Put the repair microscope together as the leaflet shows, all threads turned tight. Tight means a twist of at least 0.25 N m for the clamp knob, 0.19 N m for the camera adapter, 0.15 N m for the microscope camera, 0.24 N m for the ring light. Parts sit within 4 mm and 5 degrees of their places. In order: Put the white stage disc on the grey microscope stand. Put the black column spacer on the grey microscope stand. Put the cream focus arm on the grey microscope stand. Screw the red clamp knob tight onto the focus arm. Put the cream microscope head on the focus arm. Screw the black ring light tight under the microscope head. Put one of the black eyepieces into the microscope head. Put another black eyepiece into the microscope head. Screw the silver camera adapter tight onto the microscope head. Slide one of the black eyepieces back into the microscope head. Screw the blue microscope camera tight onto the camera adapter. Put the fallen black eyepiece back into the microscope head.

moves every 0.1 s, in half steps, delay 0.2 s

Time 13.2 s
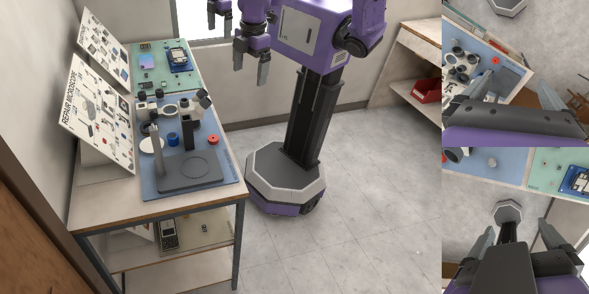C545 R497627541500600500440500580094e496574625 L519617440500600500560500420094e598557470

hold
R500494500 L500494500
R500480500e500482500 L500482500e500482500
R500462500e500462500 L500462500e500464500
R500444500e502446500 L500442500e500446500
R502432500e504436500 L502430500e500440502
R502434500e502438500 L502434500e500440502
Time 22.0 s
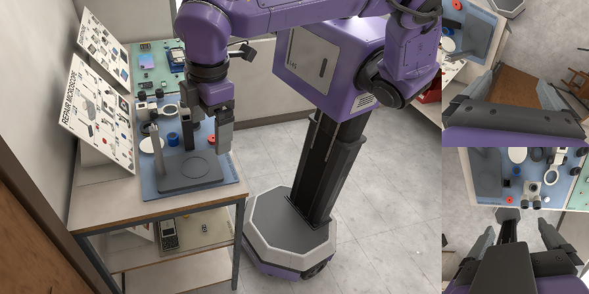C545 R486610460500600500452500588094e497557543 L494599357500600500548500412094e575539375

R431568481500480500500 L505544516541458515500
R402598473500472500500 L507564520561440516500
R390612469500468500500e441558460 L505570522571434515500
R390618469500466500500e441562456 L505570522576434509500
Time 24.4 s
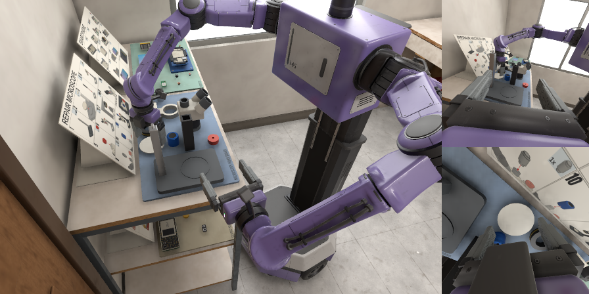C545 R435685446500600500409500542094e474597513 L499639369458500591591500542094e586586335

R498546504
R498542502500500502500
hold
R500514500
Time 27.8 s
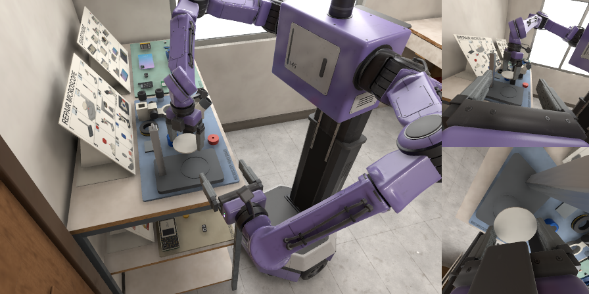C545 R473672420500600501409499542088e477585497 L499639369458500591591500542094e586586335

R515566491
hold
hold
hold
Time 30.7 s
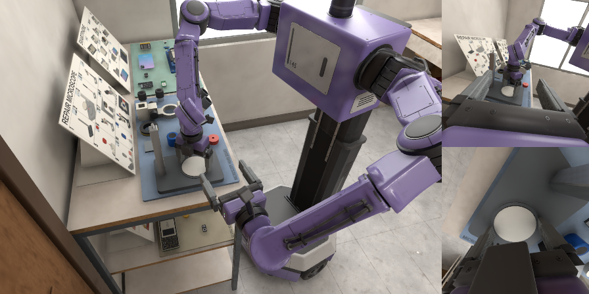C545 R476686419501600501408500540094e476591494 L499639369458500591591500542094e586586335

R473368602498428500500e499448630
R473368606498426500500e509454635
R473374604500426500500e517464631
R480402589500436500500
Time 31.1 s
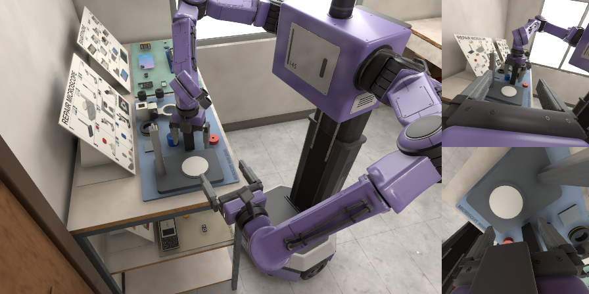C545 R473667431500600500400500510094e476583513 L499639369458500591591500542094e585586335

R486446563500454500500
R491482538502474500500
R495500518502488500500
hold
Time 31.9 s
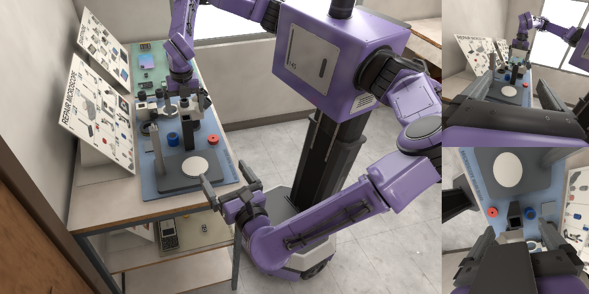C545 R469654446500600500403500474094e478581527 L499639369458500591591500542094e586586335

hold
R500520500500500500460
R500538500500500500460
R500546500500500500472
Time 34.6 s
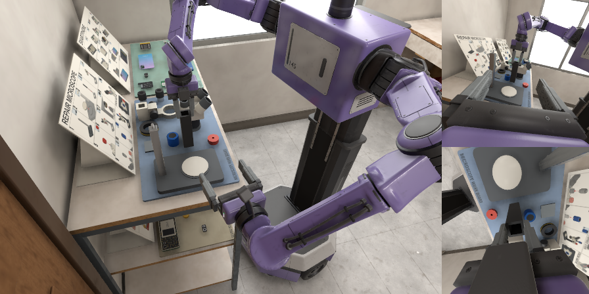C545 R468649441500600500403500475036e478579523 L499639369458500591591500542094e585586335

R488338415e524430417
R490338415e530432412
R488338415e536436406
R486340415e541442399
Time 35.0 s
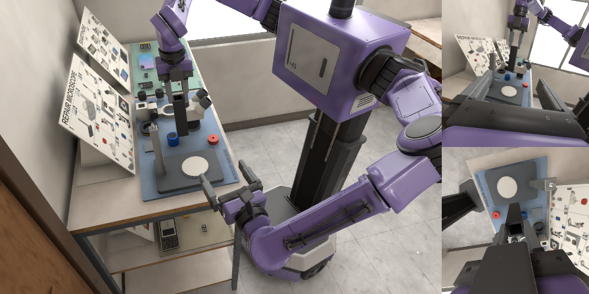C545 R466628430500600501403500475036e480571514 L499639369458500591591500542094e586586335

R465362419
R431398427
R412442442
R414486460
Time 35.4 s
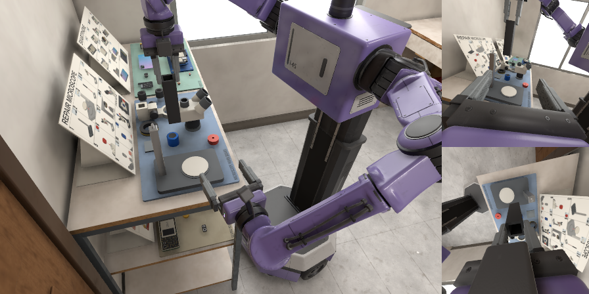C545 R462602416500600501403501474036e487561494 L499639369458500591591500542094e585586335

R437510478
R464516492
hold
hold
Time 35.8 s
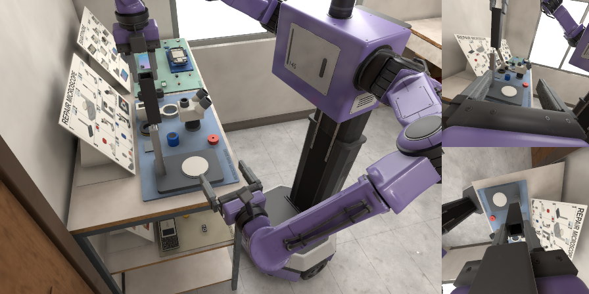C545 R451601410500600500403500474036e489564483 L499639369458500591591500542094e585586335

hold
hold
hold
hold
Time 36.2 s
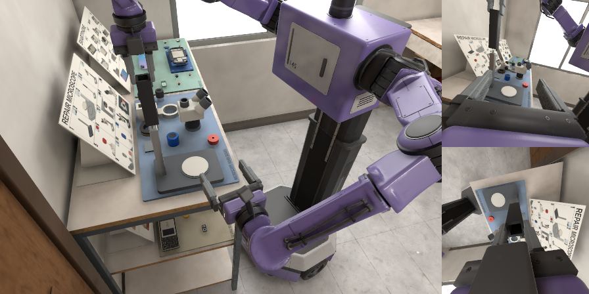C545 R450602410500600500403500475036e489565483 L499639369458500591591500542094e585586335

hold
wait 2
R500508500
R500520502
R500534502
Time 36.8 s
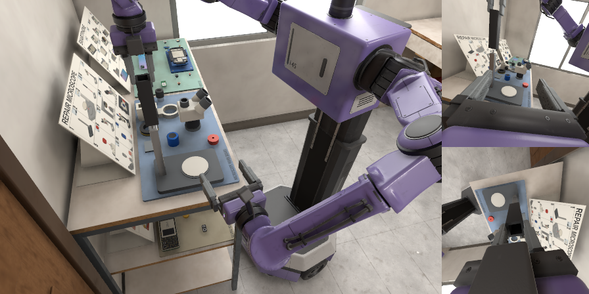C545 R450602410500600500403500475036e489565483 L499639369458500591591500542094e585586335

R500544502
R500562502e479524519
R500580500e477532520
R500598500e472540522
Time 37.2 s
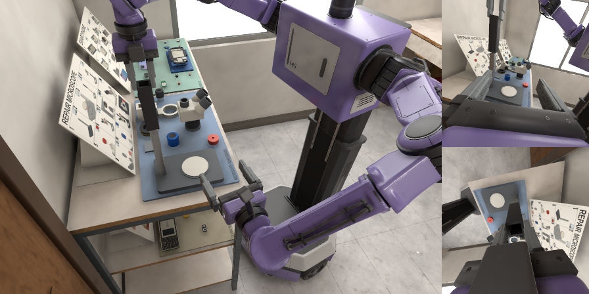C545 R450608410500600500403500475036e487566485 L499639369458500591591500542094e585586335

R500612500e475542520
R502618500e475546516
R502624502
R502624500
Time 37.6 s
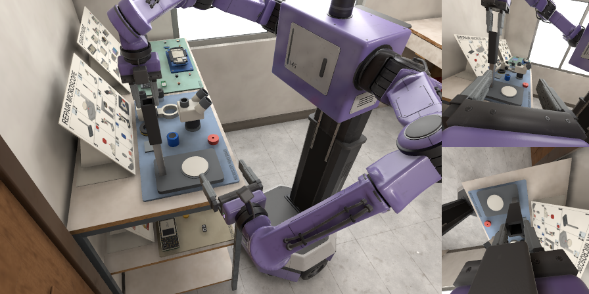C545 R450625410500600500403500475036e483573488 L499639369458500591591500542094e585586335

R502624502
R500620500e486552503
R500614502e486556501
R500594502e490546499
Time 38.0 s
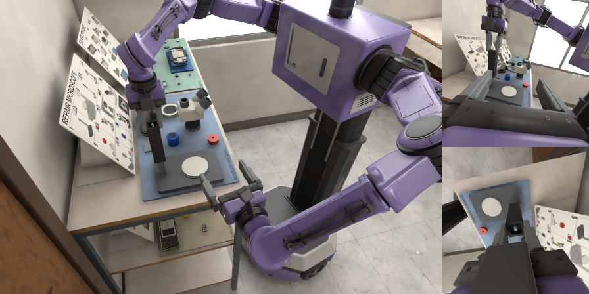C545 R450644410500600500403500475036e480580488 L499639369458500591591500542094e585586335

R502568502
R502538500
R502518500
hold
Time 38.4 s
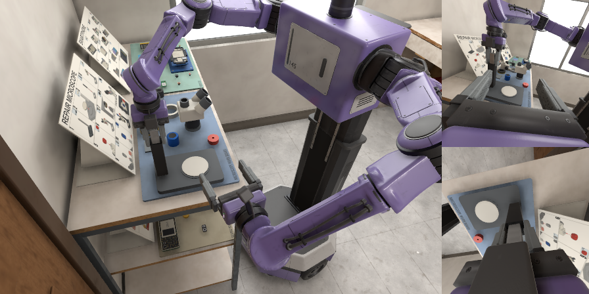C545 R450657410500600500403500475036e479586488 L499639369458500591591500542094e585586335

hold
hold
R500502500500500500511
hold
hold
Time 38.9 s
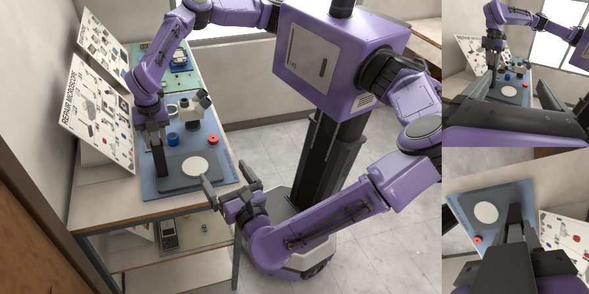C545 R450657410500600500403500475036e479587488 L499639369458500591591500542094e585586335

hold
R500494500
R500470500
R500442500
R500418500
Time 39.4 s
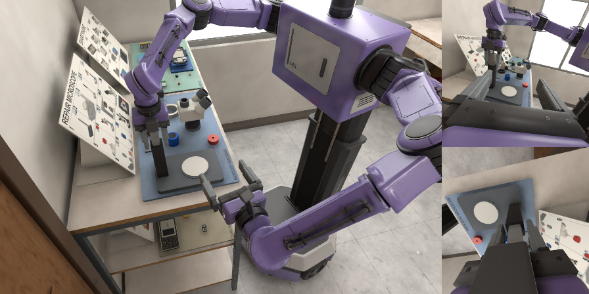C545 R450657410500600500403500475047e479586488 L499639369458500591591500542094e585586335

R502408502e508462507
R500406504500498500500
R497414510500494500500
R488440533500482500500
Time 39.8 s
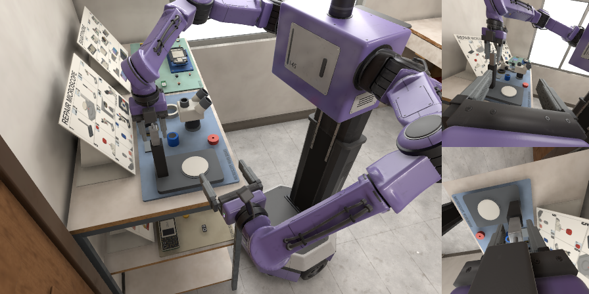C545 R450645410500600500403500474047e480580489 L499639369458500591591500542094e585586335

R478470561500466500500
R463510598500446500500e474516592
R451540627500430500500e470536616
R446560645500420498500e473552629
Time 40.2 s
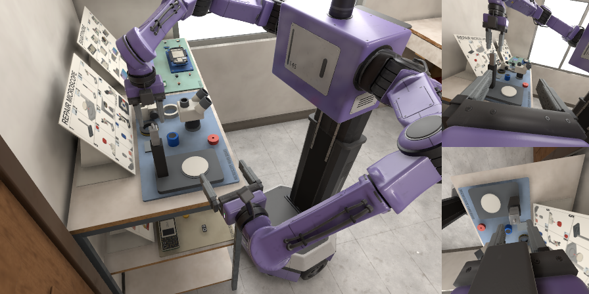C545 R448636416499600500407499464047e479578496 L499639369458500591591500542094e586586335

R442568652500416500500e483556631
R444570655502414500500e494558626
R444572655502412500500e504558621
R444572655502412500500e511554609
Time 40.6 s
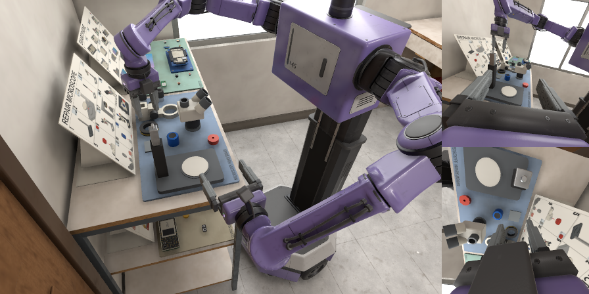C545 R440645437500600499429499429047e475586516 L499639369458500591591500542094e585586335

R444572655502412500500e517554601
R444572655502412500500e524552596
R444572655500414500500
R444572651500416500500
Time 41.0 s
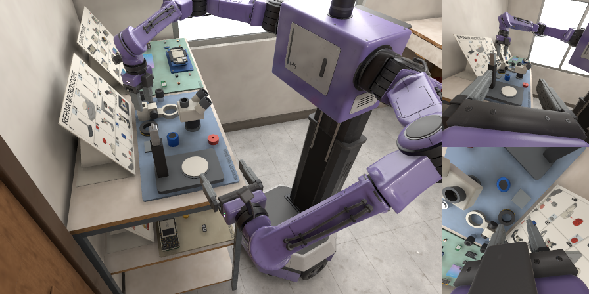C545 R431656461500600500469500405047e477595533 L499639369458500591591500542094e586586335

R448570643500420500500
R461566610502438502500
R475558572502458502500
R488540535
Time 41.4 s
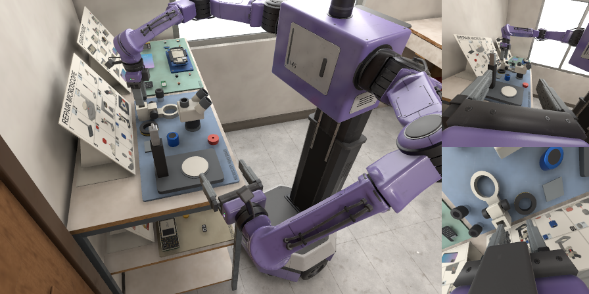C545 R422667484501600500512500401047e481600543 L499639369458500591591500542094e585586335

hold
R498508504
hold
hold
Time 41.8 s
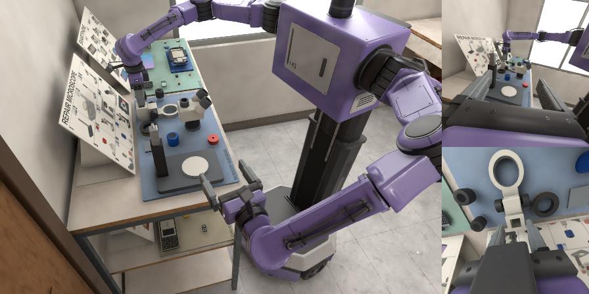C545 R420673490500600500525500403047e482602544 L499639369458500591591500542094e585586335

hold
hold
R500500500500500500513
hold
hold
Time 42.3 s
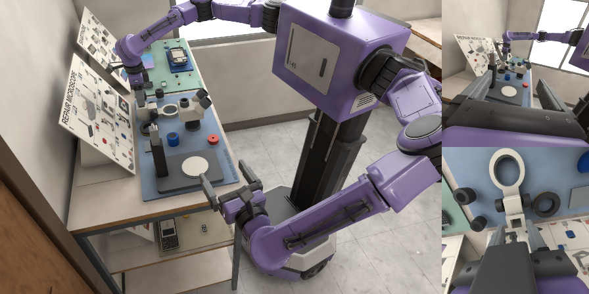C545 R419674490500600500526500403048e482602544 L499639369458500591591500542094e585586335

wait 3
R502504500
R502526500
R502552500
R500564500e495526488
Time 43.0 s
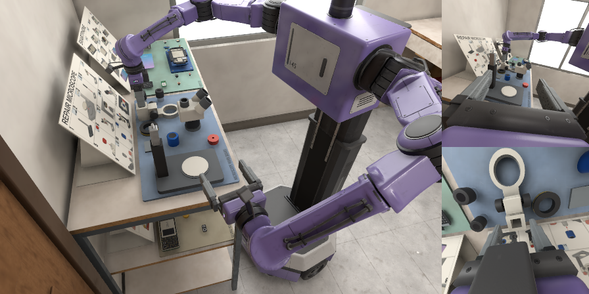C545 R420674490500600500526500403060e482602544 L499639369458500591591500542094e585586335

R498560498
R498540498498500500500
hold
hold
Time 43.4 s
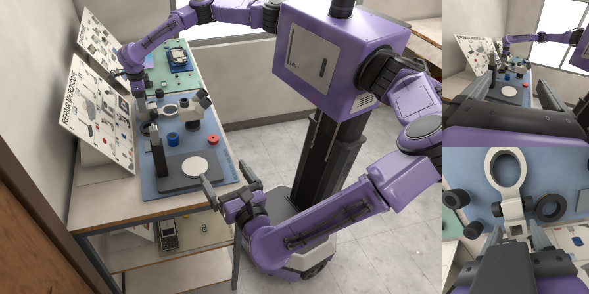C545 R420683490500600500526500403060e481605542 L499639369458500591591500542094e586586335

R502502500500500500500
hold
hold
R500500500500500500460
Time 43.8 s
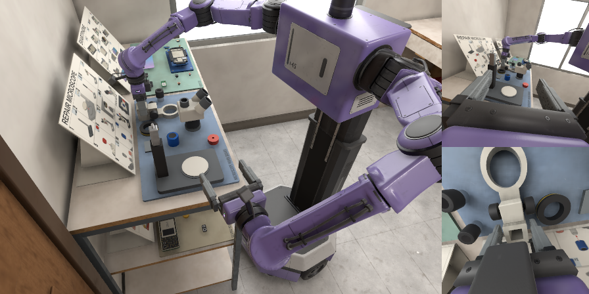C545 R420685490500600500525500403060e481606542 L499639369458500591591500542094e586586335

R500498500500500500460
R500498500500500500460
R500498500500500500490
R500498500500500500490
R500498500500500500490
R500492498
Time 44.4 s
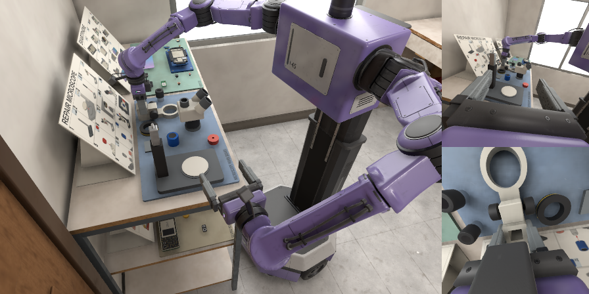C545 R419685490500600500525500403044e481606542 L499639369458500591591500542094e586586335

R499462490
R495422480
R493382461
R492356447e486456475
R488340435e483456461
R487334431
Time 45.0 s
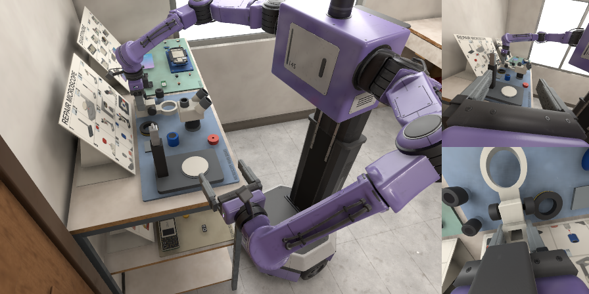C545 R419674487500600500525500403044e480601541 L499639369458500591591500542094e586586335

R487334431
R489338429
R495348425
R505362418
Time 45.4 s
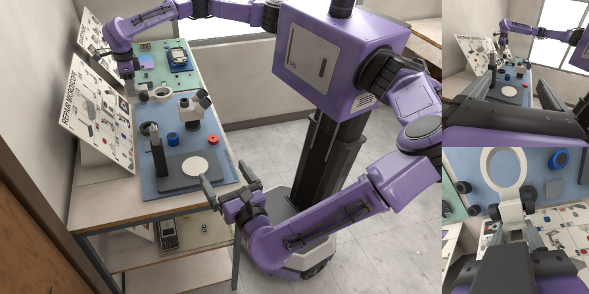C545 R416650477500600500525500403044e477593533 L499639369458500591591500542094e585586335

R520384407e493448423
R535406398e495460425
R554432385
R570454376
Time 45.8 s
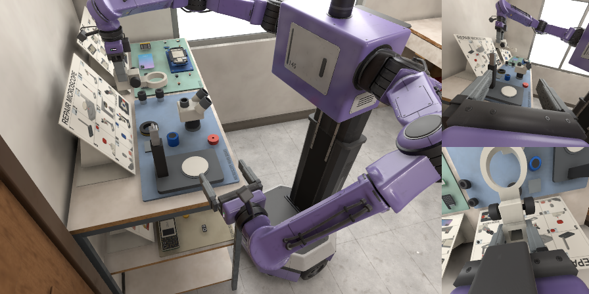C545 R417629464500600500525500403044e476584522 L499639369458500591591500542094e585586335

R583472367
R593486362
R598492360e508484416
R600496358
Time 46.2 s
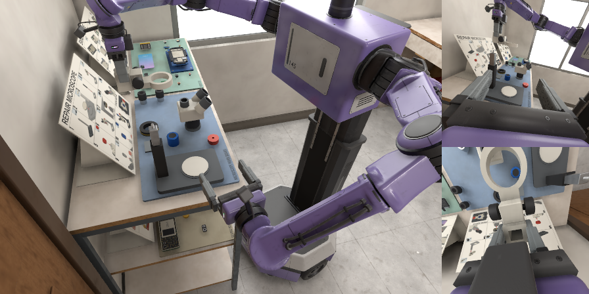C545 R427622445499600500525500403044e476580511 L499639369458500591591500542094e585586335

R598498358
R595500364
R577508391
R555516426e512510441
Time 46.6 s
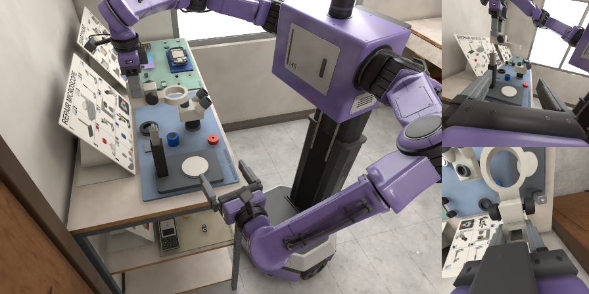C545 R442622423500600500525500403044e479578496 L499639369458500591591500542094e586586335

R529516462e506510470
Re501512488
hold
hold
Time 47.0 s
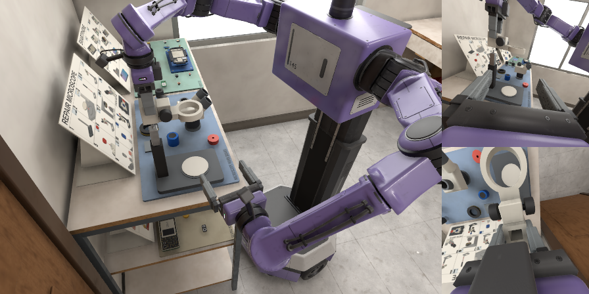C545 R451625410499600500525500403044e480579489 L499639369458500591591500542094e586586335

R504496500
hold
R502496500500500498500
hold
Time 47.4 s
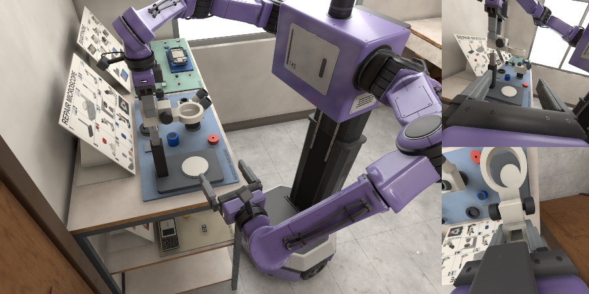C545 R451625410499600500525500403044e480579489 L499639369458500591591500542094e586586335

hold
hold
hold
hold
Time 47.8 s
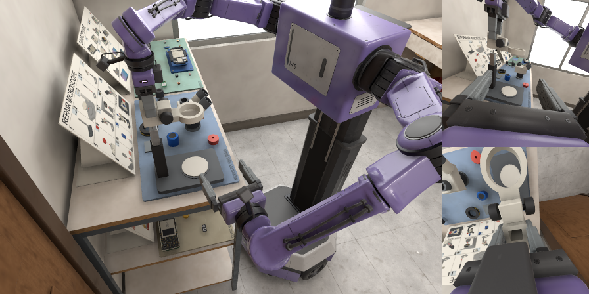C545 R451625410500600500525500403044e480579489 L499639369458500591591500542094e586586335

hold
R504496502
hold
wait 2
R502496502
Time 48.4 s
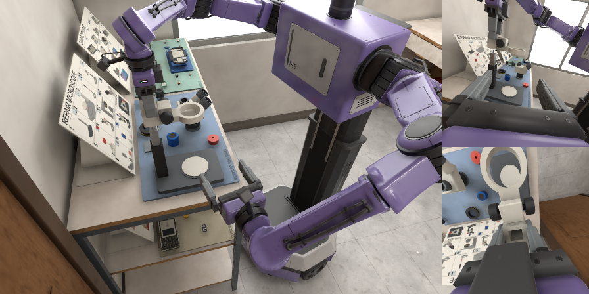C545 R451625410500600500525500403044e480579489 L499639369458500591591500542094e586586335

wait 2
R500506502
R500516502
R500530500
R502540500
R502550500
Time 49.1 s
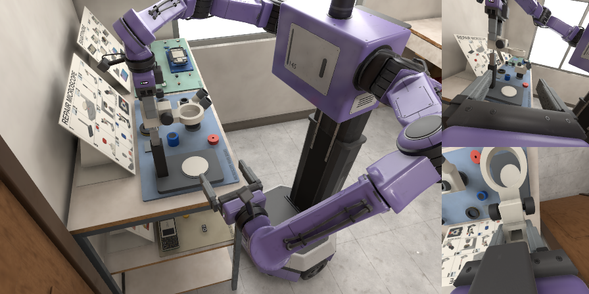C545 R451627411500600500525500403044e480580489 L499639369458500591591500542094e586586335

R502558502
R502564502
R502568502
R502560502
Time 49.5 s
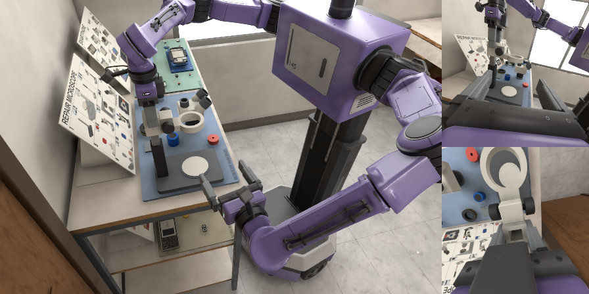C545 R451636410500600500525500403044e479584490 L499639369458500591591500542094e586586335

R504546500
R502528502
hold
R502502502
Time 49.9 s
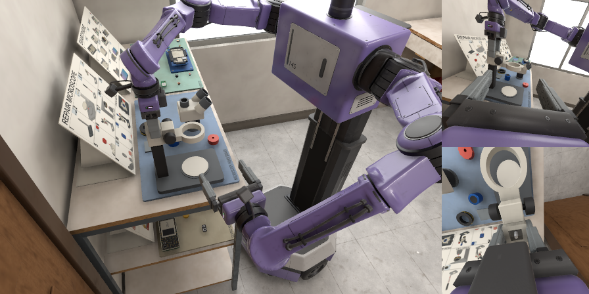C545 R451644410500600500525500403044e478587490 L499639369458500591591500542094e586586335

hold
hold
R502500500500500500515
Re498508498
hold
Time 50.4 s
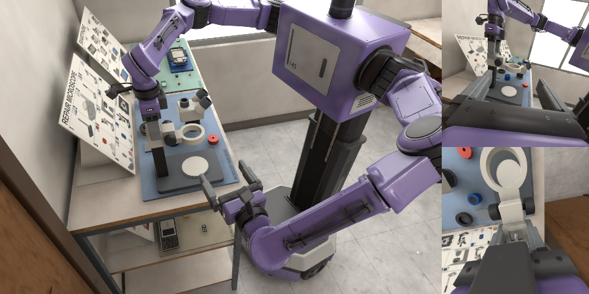C545 R451646411500600500525500403048e478587490 L499639369458500591591500542094e586586335

hold
R500496502
R500474502
R502446504500498500500
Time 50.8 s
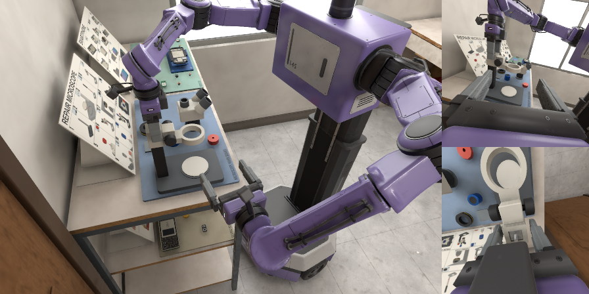C545 R451646411500600500525500403059e478588490 L499639369458500591591500542094e586586335

R513432513500490500500
R528432528500478500500
R556450558500458500500e487480571
R579472583502438500500
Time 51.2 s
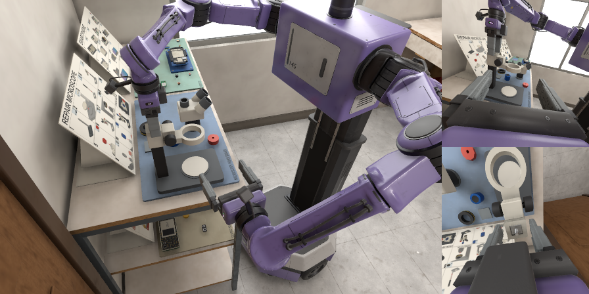C545 R452638412500600500528500404059e478584492 L499639369458500591591500542094e585586335

R595500603502422498500
R601524609502412498500
R597556603502408498500e491550610
R590584592500406498500
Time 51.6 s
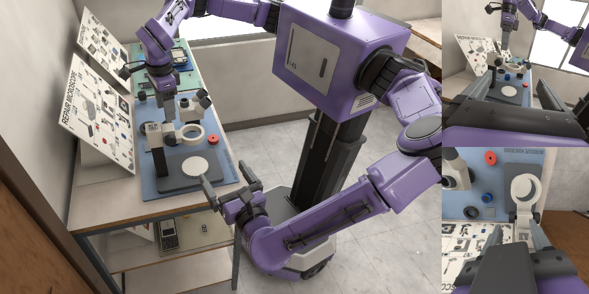C545 R463634423499600500556500417059e475583509 L499639369458500591591500542094e585586335

R579612581502406498500
R571630575502406498500
R567640571502406498500
R568644569500408500500e516592565
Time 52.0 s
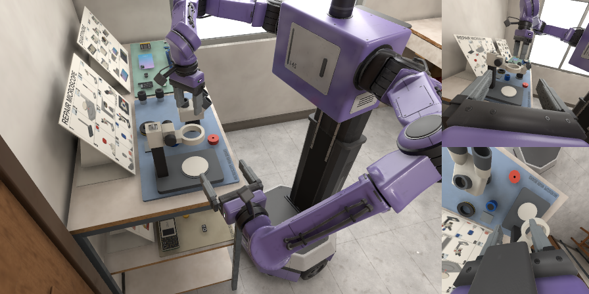C545 R477647438499600500589500455059e475594523 L499639369458500591591500542094e585586335

R566642567500410500500e520588559
R560634560500416500500e523580552
R545612547500436498500e521564540
R530588530500458498500
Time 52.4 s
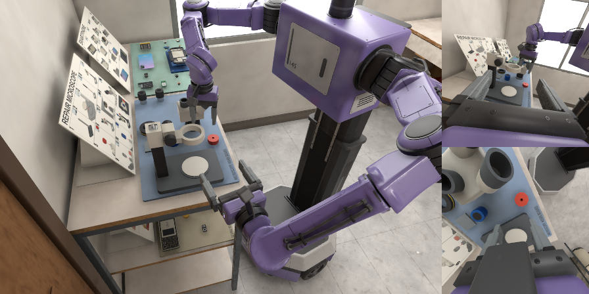C545 R487669448499600500600501502059e477608532 L499639369458500591591500542094e586586335

R515554515
R508530507
hold
hold
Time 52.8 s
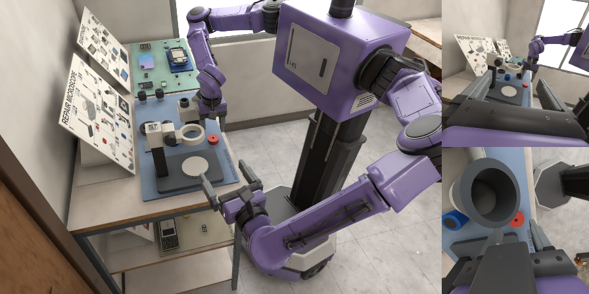C545 R491683453500600500597500525059e479614535 L499639369458500591591500542094e585586335

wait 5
R498498498
hold
hold
hold
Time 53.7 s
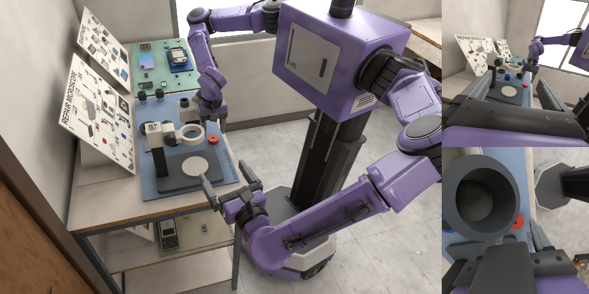C545 R491683453500600500597500526059e479614535 L499639369458500591591500542094e585586335

R500500500
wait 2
R500524500
R500546500
R500556500
R500550500498500502500
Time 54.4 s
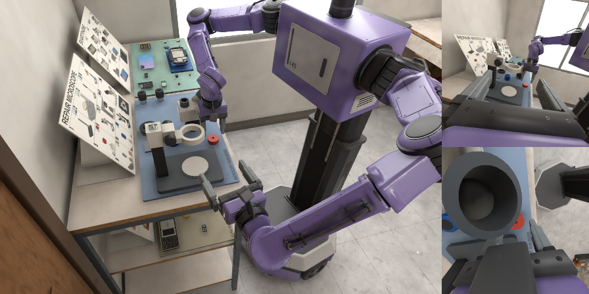C545 R491685453500600500597500526059e479615534 L499639369458500591591500542094e585586335

R500532500
hold
R500506500500500500500
hold
